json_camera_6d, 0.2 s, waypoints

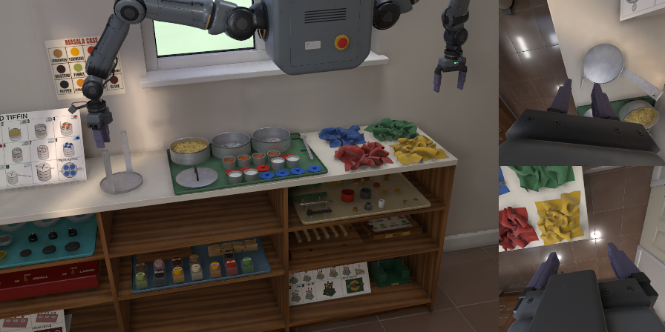R 805 -318 2088, 4 89 45, 98 -14 17, 94. L -537 -89 1898, 4 89 46, 17 -46 87, 39. Base. Camera 1822, -4 -89 -45
{"right": {"position": [0.805, -0.318, 2.088], "rotation": [-0.217, -0.435, 0.874, 0.975, -0.135, 0.174], "gripper": 0.094}, "left": {"position": [-0.537, -0.089, 1.898], "rotation": [-0.985, -0.039, 0.168, 0.167, -0.457, 0.874], "gripper": 0.039}, "base": [0.000, 0.000, 0.000]}

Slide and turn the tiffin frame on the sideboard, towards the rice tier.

{"right": {"position": [0.805, -0.318, 2.088], "rotation": [-0.217, -0.435, 0.874, 0.975, -0.135, 0.174], "gripper": 0.094}, "left": {"position": [-0.537, -0.089, 1.898], "rotation": [-0.985, -0.039, 0.168, 0.167, -0.457, 0.874], "gripper": 0.030}, "base": [0.000, 0.000, 0.000]}
